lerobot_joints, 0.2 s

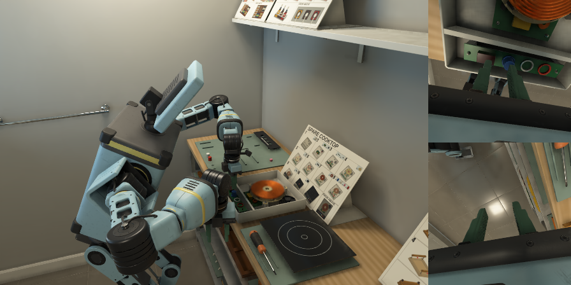R joints 150 73 -113 134 -76 90 -33, 352 -310 151, -1 1 -100, 100 5 -1, 44. L joints 130 32 -104 120 97 -79 103, 407 105 89, 0 0 -100, 31 -95 0, 28. Torso joints 410. Base. Camera 395 -1115 855, -5 91 -42, 100 3 -4
{"right_j1.pos": 150.3, "right_j2.pos": 72.9, "right_j3.pos": -113.4, "right_j4.pos": 134.3, "right_j5.pos": -75.9, "right_j6.pos": 89.6, "right_j7.pos": -33.2, "right_grip.pos": 40, "left_j1.pos": 129.6, "left_j2.pos": 32.3, "left_j3.pos": -103.9, "left_j4.pos": 119.7, "left_j5.pos": 96.6, "left_j6.pos": -78.5, "left_j7.pos": 103.4, "left_grip.pos": 26, "t1.pos": 410.2, "forward.pos": 0.0, "left.pos": 0.0, "turn_left.pos": 0.0}

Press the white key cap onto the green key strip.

{"right_j1.pos": 150.3, "right_j2.pos": 72.9, "right_j3.pos": -113.4, "right_j4.pos": 134.3, "right_j5.pos": -75.9, "right_j6.pos": 89.6, "right_j7.pos": -33.2, "right_grip.pos": 40, "left_j1.pos": 130.4, "left_j2.pos": 41.4, "left_j3.pos": -104.1, "left_j4.pos": 125.8, "left_j5.pos": 96.0, "left_j6.pos": -80.0, "left_j7.pos": 100.6, "left_grip.pos": 26, "t1.pos": 410.1, "forward.pos": 0.0, "left.pos": 0.1, "turn_left.pos": 0.0}
